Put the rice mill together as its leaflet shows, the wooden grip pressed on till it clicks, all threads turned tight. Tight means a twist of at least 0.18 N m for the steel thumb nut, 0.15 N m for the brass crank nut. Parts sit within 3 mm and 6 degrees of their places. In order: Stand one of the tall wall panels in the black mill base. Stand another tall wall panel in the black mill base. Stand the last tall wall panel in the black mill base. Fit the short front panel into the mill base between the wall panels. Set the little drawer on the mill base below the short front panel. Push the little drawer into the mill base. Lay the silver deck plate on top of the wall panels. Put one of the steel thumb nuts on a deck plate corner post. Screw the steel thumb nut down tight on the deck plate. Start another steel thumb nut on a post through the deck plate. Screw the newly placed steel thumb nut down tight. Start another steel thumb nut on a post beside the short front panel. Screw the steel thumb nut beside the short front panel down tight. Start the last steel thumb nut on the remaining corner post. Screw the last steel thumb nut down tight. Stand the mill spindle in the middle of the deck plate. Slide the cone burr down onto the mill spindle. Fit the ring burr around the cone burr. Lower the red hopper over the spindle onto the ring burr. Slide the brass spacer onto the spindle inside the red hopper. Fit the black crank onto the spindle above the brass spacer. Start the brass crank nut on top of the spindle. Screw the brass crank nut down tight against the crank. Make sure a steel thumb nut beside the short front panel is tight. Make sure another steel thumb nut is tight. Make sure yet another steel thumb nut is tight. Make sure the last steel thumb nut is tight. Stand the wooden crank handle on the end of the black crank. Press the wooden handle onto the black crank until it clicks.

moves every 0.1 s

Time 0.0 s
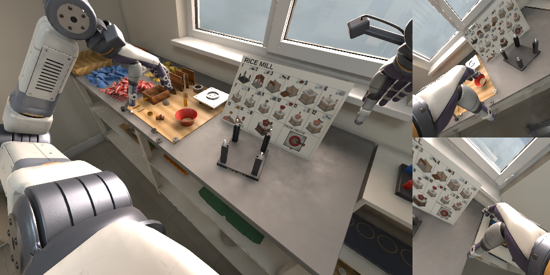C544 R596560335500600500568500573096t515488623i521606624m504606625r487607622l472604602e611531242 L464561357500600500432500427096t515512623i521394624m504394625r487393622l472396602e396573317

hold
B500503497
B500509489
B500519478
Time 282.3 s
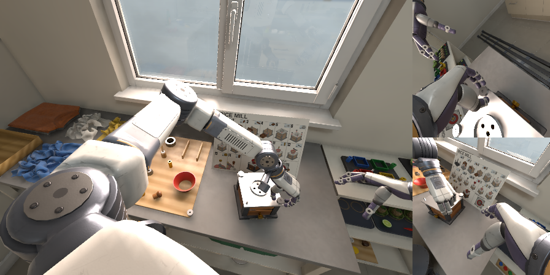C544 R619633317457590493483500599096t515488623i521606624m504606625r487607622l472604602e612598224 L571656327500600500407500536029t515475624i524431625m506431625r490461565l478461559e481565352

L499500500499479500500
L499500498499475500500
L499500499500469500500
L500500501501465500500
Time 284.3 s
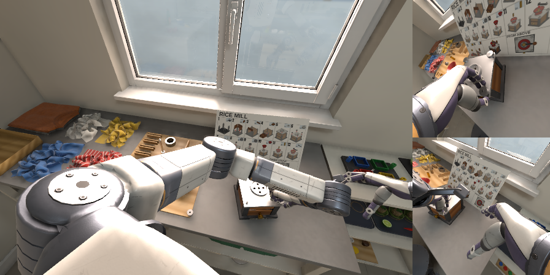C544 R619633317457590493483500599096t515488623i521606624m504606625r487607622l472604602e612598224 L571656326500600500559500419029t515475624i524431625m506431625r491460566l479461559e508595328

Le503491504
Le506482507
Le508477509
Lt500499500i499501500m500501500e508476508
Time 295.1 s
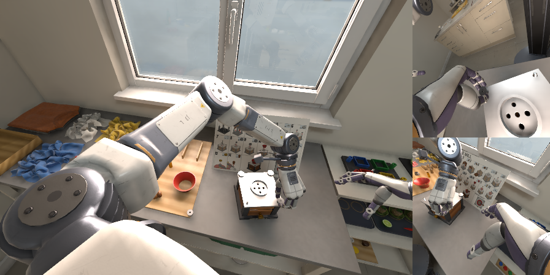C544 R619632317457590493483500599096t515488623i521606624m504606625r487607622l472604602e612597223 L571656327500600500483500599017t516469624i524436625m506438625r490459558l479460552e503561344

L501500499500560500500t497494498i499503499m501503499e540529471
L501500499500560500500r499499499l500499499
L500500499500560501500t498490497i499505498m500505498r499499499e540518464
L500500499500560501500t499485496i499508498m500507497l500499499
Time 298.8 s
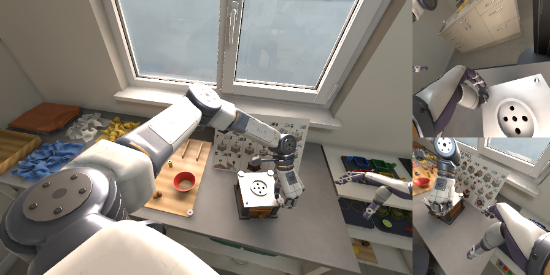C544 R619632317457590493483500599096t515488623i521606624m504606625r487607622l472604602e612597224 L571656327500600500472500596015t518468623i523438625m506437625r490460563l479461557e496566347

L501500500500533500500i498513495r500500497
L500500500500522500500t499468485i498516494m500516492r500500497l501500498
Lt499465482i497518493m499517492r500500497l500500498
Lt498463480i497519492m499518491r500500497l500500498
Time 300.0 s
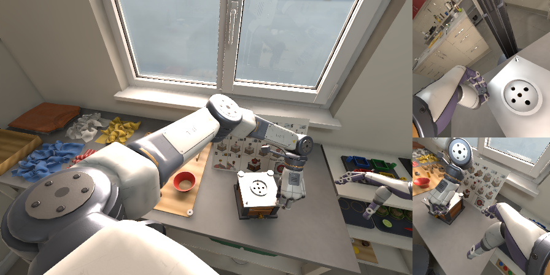C544 R619632317457590493483500599096t515488623i521606624m504606625r487607622l472604602e612597224 L571656327500600500518500598013t520466623i525439624m505437625r490458556l478458551e509570339

Lt492477490m501512495
L501500499500503500500t492477490
L501500499501515500500m501513494
L501500499501523500500
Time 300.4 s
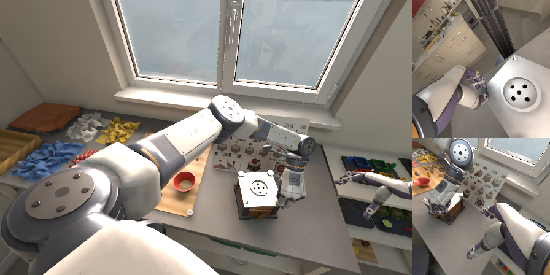C544 R619632317457590493483500599096t515488623i521606624m504606625r487607622l472604602e612597224 L571656327500600500524500597013t519466623i525440624m505437625r490458556l478458551e511570338

L501500499500519500500
Lt491476490m500514494
L501500499500503500500
Lt490475489
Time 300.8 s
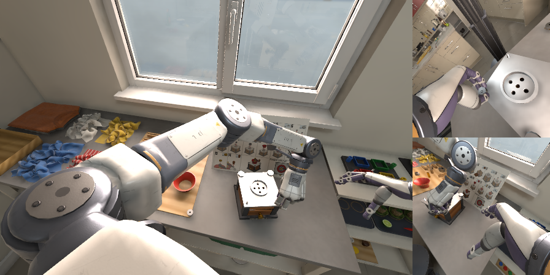C544 R619632317457590493483500599096t515488623i521606624m504606625r487607622l472604602e612597224 L571656327500600500540500592013t520467623i524440624m506437625r490458556l478458551e514571335

hold
L501500499500509500500
L501500499500521500500
L501500499500523500500t489475489
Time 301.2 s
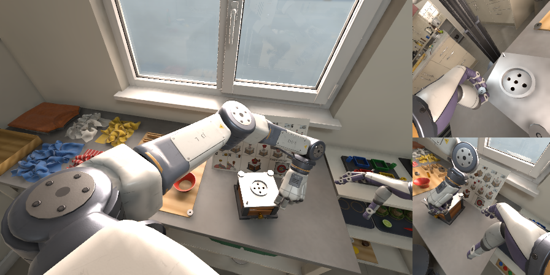C544 R619632317457590493483500599096t515488623i521606624m504606625r487607622l472604602e612597224 L571656327500600500553500584013t520466623i524440624m505437625r490458556l478458551e517571333

L501500499500514500500
hold
L501500499500502500500t487475488m500515493
hold
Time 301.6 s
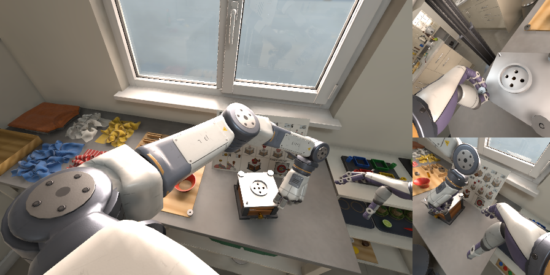C544 R619632317457590493483500599096t515488623i521606624m504606625r487607622l472604602e612597224 L571656327500600500559500581013t520466623i524440624m505436625r490458556l478458551e519572331

hold
L501500498t491482493i498506498m501512495
L501500498500499500500t497495499i500502500m501503499
Lt500501500i500499500m500499500
L501500499500495500500t500503500i500497500m500496500
L500500499500478500500t498506500i500495500m500495500
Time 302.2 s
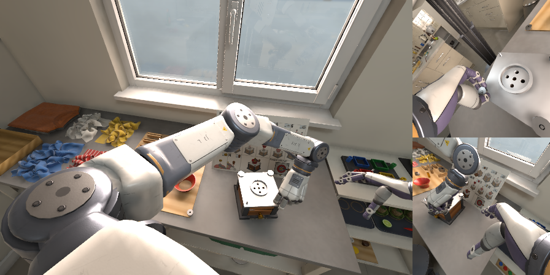C544 R619632317457590493483500599096t515488623i521606624m504606625r487607622l472604602e612597224 L571656327500600500557500582017t521468623i524438624m504435625r490458556l478458551e519572332

L500500499500457500500t495507500i500492500m501494500r500502503l500501501e469493526
L499500500500444500500t494507501i499492501m501498501r500502506l501502505
L499500500500441500500t496504501i499496501m501500500r500502505l500502504
L499499500500440499500t498501501m501501500
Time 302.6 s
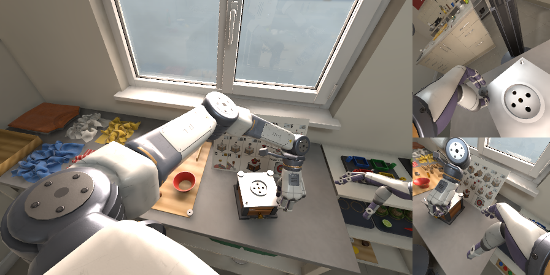C544 R619633317457590493483500599096t515488623i521606624m504606625r487607622l472604602e612597224 L571656327499600501498499600031t516476624i524430625m505430626r490460561l479460555e504569342

L500498499500444499500i500501500r500500502l501502503
L499499499499462499500r500500502l501501503
Lr500500502
L500501500500496500500r500500502
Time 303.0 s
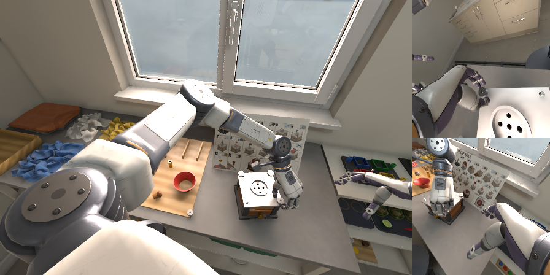C544 R619632317457590493483500599096t515488623i521606624m504606625r487607622l472604602e612597224 L571656327500600500447500585030t515476625i524430625m506431625r490460563l479462558e492565349

Lr500500502l500500501
L500500501500500500500r500500502l500500501
Lt500494500i500504500m500505500l500499502
L500500500500501500500l500499501
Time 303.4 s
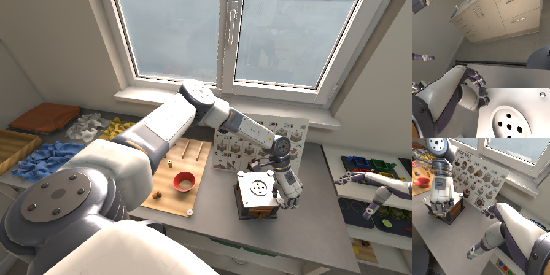C544 R619633317457590493483500599096t515488623i521606624m504606625r487607622l472604602e612597224 L570656327500600500447500585028t515475625i524431625m506432625r490460566l479461559e492565349

L500500500500502500500t500494500i500504500m500505500
L501500500500503500500t500496500i500504500m500505500
L500500500500503500500t500500499i500504500m500500499
L500501500t500497499i500499500m500502499
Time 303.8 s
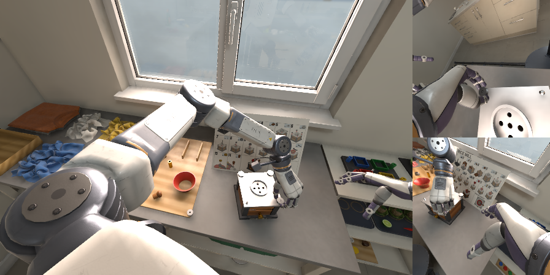C544 R619633317457590493483500599096t515488623i521606624m504606625r487607622l472604602e612597224 L571656327500600500450500586020t516471625i524437625m506436626r490460566l479461559e493565349

L500501500500509500500t501481494i499506498m500508497r500500499l500500499
L500500500500521500500t503468487i498513495m499515494r500500497l501500497
L501500500500531500500t503463482i497517493m499519491
L501500500500535500500t501469487i498514495m500516493r500500497l501499497
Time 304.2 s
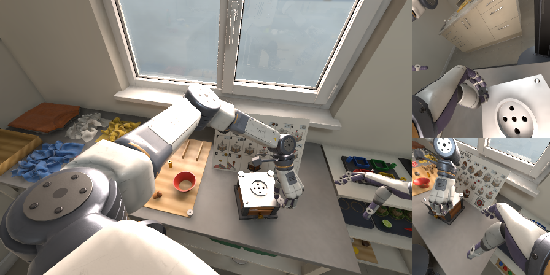C544 R619633317457590493483500599096t515488623i521606624m504606625r487607622l472604602e612597223 L571656327500600500470500595015t519467624i523437625m505437625r490460563l479461557e497568346

L501500500500529500500t499467485i498516494m500516492r500500497l501500498
L500499499500517500500t496465483i498517493m500517492r500500497l500500498
Lt493467484i497516494m500516492r500500497l500500498
L499499499t491472487i497514495m501513494r500500497l500500498
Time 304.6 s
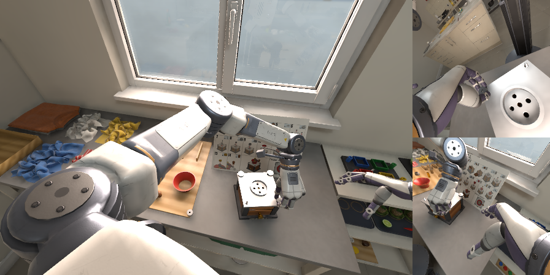C544 R619633317457590493483500599096t515488623i521606624m504606625r487607622l472604602e612597224 L570656327500600500496500600012t524465624i524438624m504439624r490460560l479460554e503570343

Lt490475489i498512496m502512495l500499498
Lt492482493i499509497m501509496
L500500499t497493498i499503499m500503499r500500501l500500501
L500500499500499501500t500501500i500499500m499499500
